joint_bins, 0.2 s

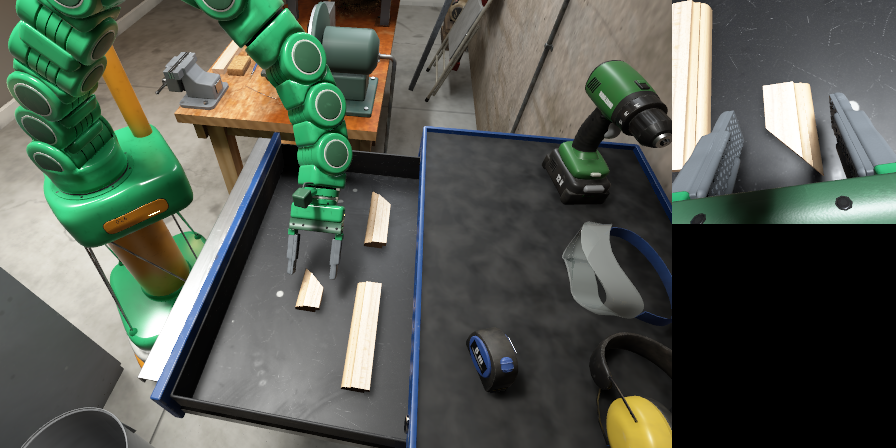R joints -41 14 -6 25 -49 18 -53, 629 281 62, 52 -51 -68, -69 -73 1, 68. Camera 979 103 651, -54 36 -76, 57 82 -2

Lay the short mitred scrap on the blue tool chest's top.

129 128 128 128 128 128 128 184
